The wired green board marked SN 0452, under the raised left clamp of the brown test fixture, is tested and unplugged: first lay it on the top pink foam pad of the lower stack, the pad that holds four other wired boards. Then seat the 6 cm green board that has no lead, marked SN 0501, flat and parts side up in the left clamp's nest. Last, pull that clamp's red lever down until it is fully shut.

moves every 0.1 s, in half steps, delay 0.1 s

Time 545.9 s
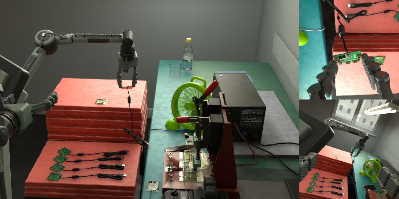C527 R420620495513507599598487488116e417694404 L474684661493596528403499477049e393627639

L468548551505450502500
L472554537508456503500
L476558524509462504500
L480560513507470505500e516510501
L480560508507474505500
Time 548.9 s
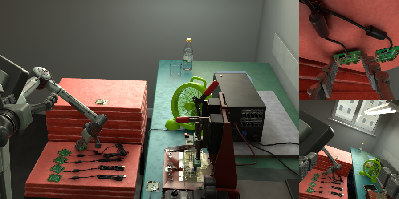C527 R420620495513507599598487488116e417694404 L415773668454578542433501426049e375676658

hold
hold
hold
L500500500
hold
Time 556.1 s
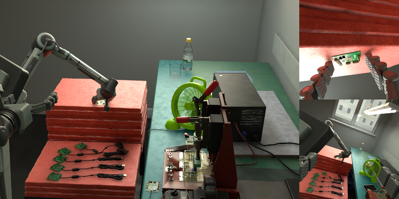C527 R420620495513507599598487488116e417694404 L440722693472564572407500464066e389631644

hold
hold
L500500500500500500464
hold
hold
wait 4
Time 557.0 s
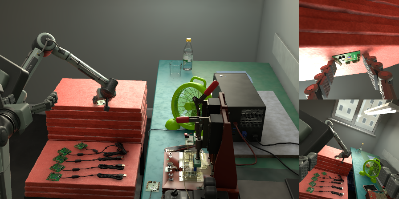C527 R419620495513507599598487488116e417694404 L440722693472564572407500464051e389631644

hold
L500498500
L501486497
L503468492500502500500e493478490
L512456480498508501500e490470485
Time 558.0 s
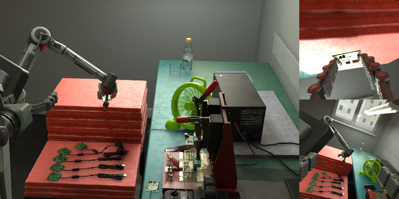C527 R420620495513507599598487488116e417694404 L451711680492566575400498490049e386622639

L578492421494556501500e493490495
L577492419492556502500e494494497
L577492419492556502500
L577492419494556501500
L576492417494556501500
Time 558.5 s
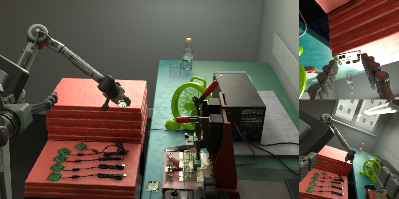C527 R420620495513507599598487488116e417694404 L471709660524570567407497537049e386621637

L574492417494556501500e504504503
L573494415494556501500e509504500
L569496412494554501500e516508501
L566502409496550500500e523508497
L562504407496548500500
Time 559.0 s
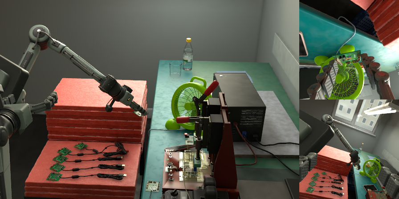C527 R420620495513507599598487488116e417694404 L491707637552573544438498578049e389622637

L557504405497546499500
L553506403497544499500
L549510403498542501500
L548512401498540501500e545514486
L545512400499538498500e545524492
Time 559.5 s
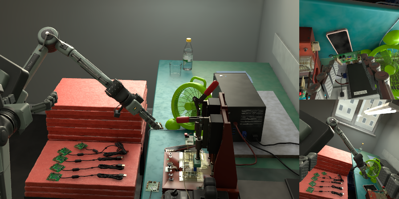C527 R420620495513507599598487488116e417694404 L507709608565575515479499598049e402624632

L543514405498536496500e547522487
L542516415497528495500e545530490
L540516430497520490500e542536494
L538516444497512486500e540532490
L539516453498506483500
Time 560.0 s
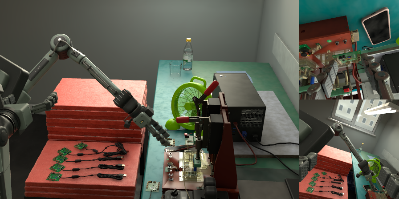C527 R420620495513507599598487488116e417694404 L518713586569572498504500600049e412629629

L531514464500502487500
L522510477499500489500
L511506492
hold
hold
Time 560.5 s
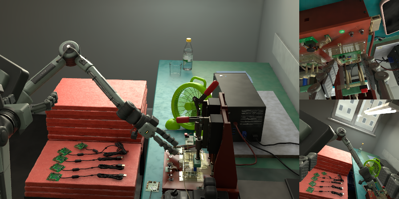C527 R420620495513507599598487488116e417694404 L525716577576565495507500600049e420635627

hold
L500500500
L503500501
L515502499
L528506497
L541508497
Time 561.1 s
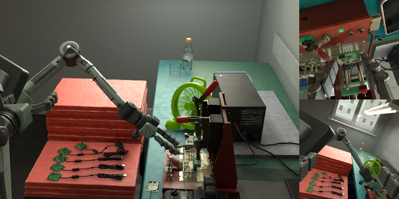C527 R419620495513507599598487488116e417694404 L526716577576564495507500600049e421635626

L548508497497500499500
L546508497
L539506498
L530504498500498500500
L521504498e514514493
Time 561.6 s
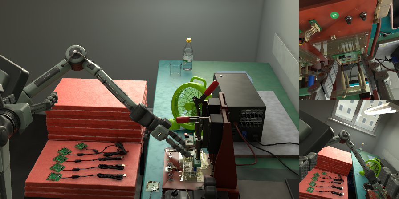C527 R420620495513507599598487488116e417694404 L538718577576564494507501600049e428637619

L512508501e507520505
L505508502e503520510
L502508499
L500506500
L500506500
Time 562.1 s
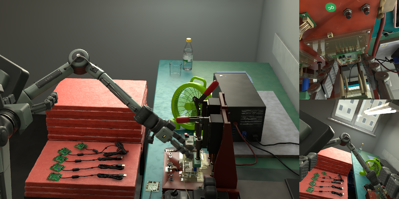C527 R420620495513507599598487488116e417694404 L541720576576565495506501600049e430641619

hold
hold
L500502500500500500517
hold
hold
hold
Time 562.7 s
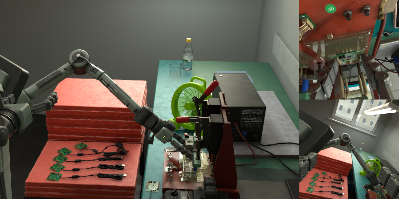C527 R419620495513507599598487488116e417694404 L541721576576564495506501600049e430641619

hold
hold
L500498500
L497490499
L492482502
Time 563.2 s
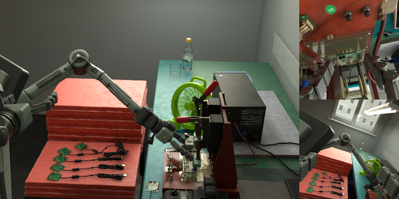C527 R420620495513507599598487488116e417694404 L541720576576564495506501600066e430641619

L475478504
L456478507
L439474509500502500500
L433464510502502499500
L445442506
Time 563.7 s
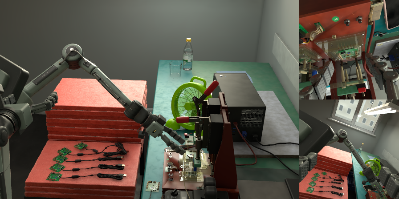C527 R420620495513507599598487488116e417694404 L530714578577564494507501600066e423638625

L465420502501500497500
L482406500501500497500
L493400499500500496500
L498396496500500496500
L498396496500500496500
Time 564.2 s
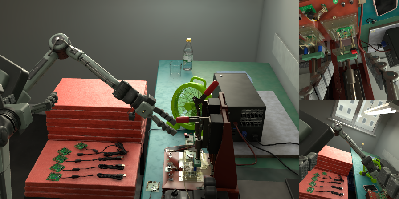C527 R420620495513507599598487488116e417695404 L523690578579561495507500600066e410629630

L501396497500500496500
L507398496500500496496
L517400493500500496500
L532404492500500496486e510486479
L550414492e534504478
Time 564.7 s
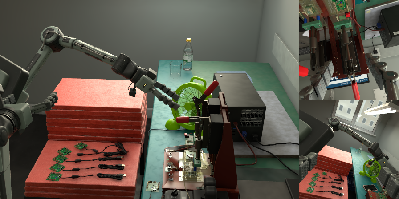C527 R419620495513507599598487488116e417694404 L526662577581558494507500600066e404620628

L562426490500500500480e549508468
L569438489e555512462
L567452490e553514459
L560472494e545512461
L555488494
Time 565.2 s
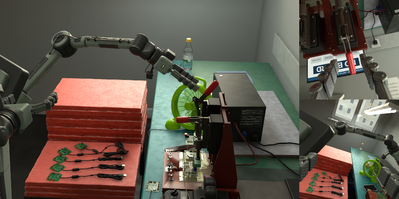C527 R419620495513507599598487488116e417694404 L543645574581559494507500600045e417622618

L552498496e541520470
L549506495e547544482
L543508496e546560489
L531508499e540562495
L515504503e521536501
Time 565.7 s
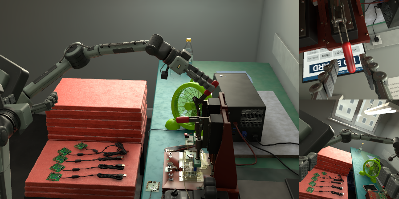C527 R420620495513507599598487488116e417694404 L556645573581558494507500600045e432635610

L505502504e505512504
hold
hold
L500500500499500498460
L500500500499500498460
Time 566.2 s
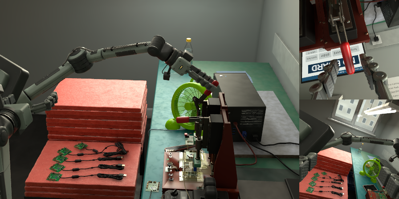C527 R420620495513507599598487488116e417694404 L557645573582558494507500600045e433636611

L500500500500500500460
hold
L500500500500500500460
hold
hold
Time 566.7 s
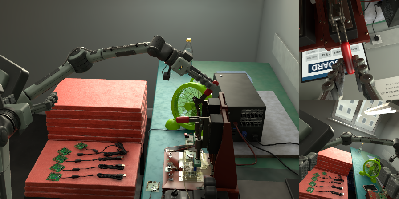C527 R420620495513507599598487488116e417694404 L557645573582557494507500600016e433636611

hold
L498498501
L485492501
L468482503
L445478504
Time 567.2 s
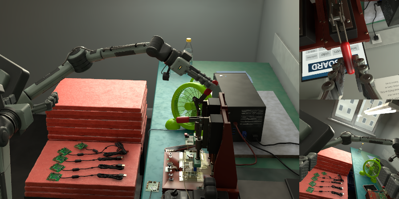C527 R420620495513507599598487488116e417694404 L555645573583556494507500600016e432636612

L430482505
L427494507
L429508506
L430522505e468506542
L433532506e470512538
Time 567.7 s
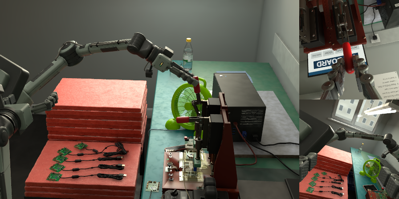C527 R420620495513507599598487488116e417695404 L539642575584554494507500600016e422634624

L442544505
L453550504
L465552502
L474548502e484498513
L483546502e488492504
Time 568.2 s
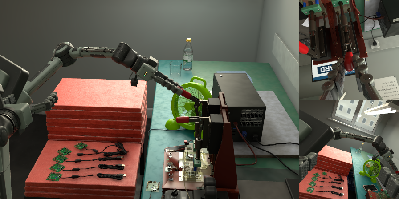C527 R419620495513507599598487488116e417694404 L526652575584554494508500600016e414639634

L489544501e494504505
L494548501
L496548500
L500546500
L503542501
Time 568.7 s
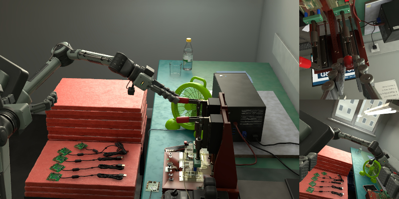C527 R419620495513507599598487488116e417694404 L524661576583555494507500600016e411640637

L504528500
hold
hold
hold
L502508499501498506540
L500502500501498506540
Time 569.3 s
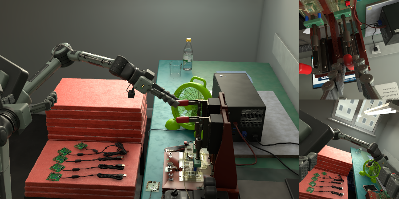C527 R419620495513507599598487488116e417694404 L524664576583555494507500600016e411641637

L500502500500500504540
L498500501500500504540
L489492501499500503540
L479482502500500500532
L466476509500498500500
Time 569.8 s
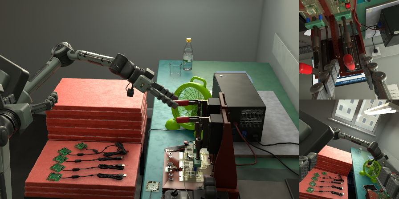C527 R420620495513507599598487488116e417694404 L522663576582557494507500600051e411640637

L461470516500494500515
L459464530500490500500e475500517
L458460540501488502517e473502518
L464464544501486502500
L469468536500488500500
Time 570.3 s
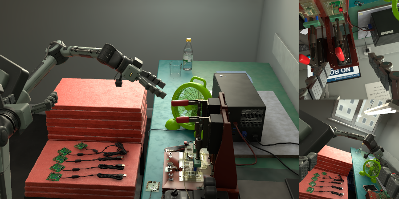C527 R419620495513507599598487488116e417695404 L510653584582557502498500600078e403639642

L480476526500490500500
L487486518
L495494507
L499500503500498500503
L500500500
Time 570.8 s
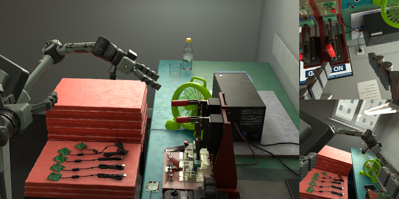C527 R420620495513507599598487488116e417694404 L507649588582557506493500600078e400639643

hold
hold
hold
hold
hold
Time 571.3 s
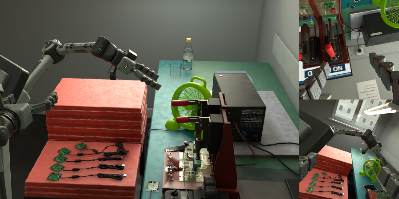C527 R420620495513507599598487488116e417694404 L507649588582557506493500600081e400639643

hold
hold
hold
hold
hold
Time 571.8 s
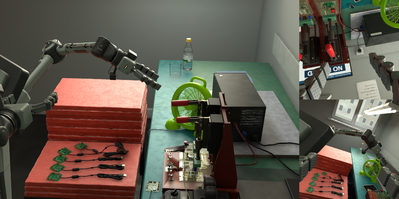C527 R420620495513507599598487488116e417694404 L507649588582557506493500600081e400639643

hold
hold
hold
hold
hold
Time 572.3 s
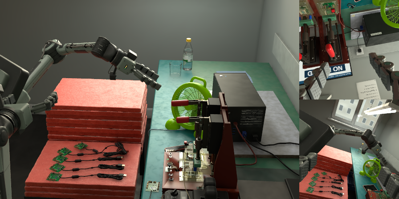C527 R420620495513507599598487488116e417694404 L507649588582557506493500600081e400639643

done
